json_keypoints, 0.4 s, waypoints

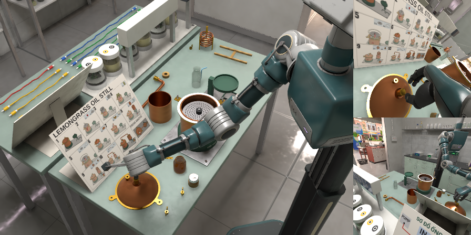R 581 -187 121, 0 0 -100, -8 -100 0, 25, tips 15 27 124, 24 67 126, 6 67 125, -10 40 66, -21 39 59. Base. Camera 575 615 1250, -13 -67 -73, -98 20 -1
{"arm": {"points": [581.6, -186.9, 240.8, 583.2, -164.5, 120.7, 579.8, -209.8, 120.8], "thumb": [15.4, 26.8, 124.2], "index": [23.7, 67.0, 125.6], "middle": [6.2, 67.3, 125.5], "ring": [-9.9, 39.9, 66.2], "little": [-21.4, 39.3, 59.3]}, "base": [0.0, 0.0, 0.000]}

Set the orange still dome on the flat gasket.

{"arm": {"points": [582.2, -189.0, 227.2, 584.3, -166.8, 107.1, 579.9, -211.9, 107.3], "thumb": [15.4, 26.7, 124.3], "middle": [6.2, 67.4, 125.5], "ring": [-9.9, 39.9, 66.4], "little": [-21.3, 39.3, 59.3]}}
